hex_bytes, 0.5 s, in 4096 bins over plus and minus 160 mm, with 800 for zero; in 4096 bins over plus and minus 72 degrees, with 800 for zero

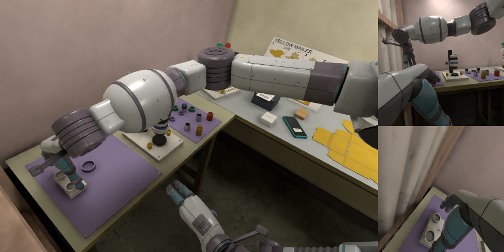R -295 560 388, 0 100 0, -78 0 62, 112, tips 21 -8 153, 34 124 155, 9 124 155. L 87 605 342, -5 74 68, 78 46 -43, 119, tips 21 14 152, 30 -130 154, 6 -130 154. Base. Camera 636, 8 65 75, 99 -13 0

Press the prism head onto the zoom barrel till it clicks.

8058008DF800800800100800800800800800800800800800800800800800800800000800800800800800800800800800800800800
